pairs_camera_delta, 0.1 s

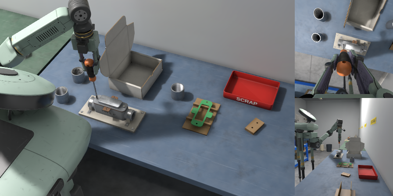R -206 -114 1512, 5 69 72, 98 9 -16, 31. Base. Camera 1249, -5 -69 -72

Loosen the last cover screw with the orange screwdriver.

position x=-2 y=+0 z=+0 rotation rx=+1.4 ry=+19.6 rz=+20.7 grip=-31 | base forward=+0 left=+0 turn_left=+0.0
